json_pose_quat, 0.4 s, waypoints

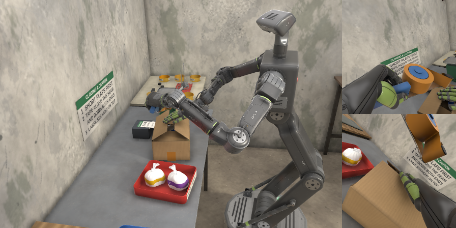R 505 128 145, 21 10 -97, 88 41 23, 29, tips 55 105 73, 27 144 96, 5 154 102, -18 145 97, -40 122 85. L 557 341 369, 34 -47 -81, -89 13 -44, 15, tips 19 -24 125, 22 -55 125, 5 -53 123, -11 -48 113, -23 -40 102. Base. Camera 12 1485 959, 34 -83 -45, -93 -35 -5
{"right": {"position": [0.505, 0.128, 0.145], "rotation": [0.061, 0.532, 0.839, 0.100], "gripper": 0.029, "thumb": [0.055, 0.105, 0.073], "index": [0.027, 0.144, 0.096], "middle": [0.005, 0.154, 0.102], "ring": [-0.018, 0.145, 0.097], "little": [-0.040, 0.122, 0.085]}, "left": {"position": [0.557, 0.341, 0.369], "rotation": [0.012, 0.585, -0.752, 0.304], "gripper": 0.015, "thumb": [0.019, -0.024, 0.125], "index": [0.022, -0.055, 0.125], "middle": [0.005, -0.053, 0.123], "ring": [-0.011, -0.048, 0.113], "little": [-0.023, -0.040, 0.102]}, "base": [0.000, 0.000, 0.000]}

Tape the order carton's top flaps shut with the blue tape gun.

{"right": {"position": [0.515, 0.131, 0.099], "rotation": [0.091, 0.525, 0.833, 0.150], "gripper": 0.030, "thumb": [0.055, 0.103, 0.074], "index": [0.027, 0.143, 0.097], "middle": [0.004, 0.153, 0.102], "ring": [-0.018, 0.146, 0.096], "little": [-0.040, 0.124, 0.084]}, "left": {"position": [0.559, 0.303, 0.387], "rotation": [-0.076, 0.504, -0.821, 0.257], "gripper": 0.001, "thumb": [0.016, -0.062, 0.109], "index": [0.019, -0.035, 0.115], "middle": [0.005, -0.047, 0.120], "ring": [-0.010, -0.038, 0.106], "little": [-0.018, -0.033, 0.096]}, "base": [0.001, 0.000, 0.000]}
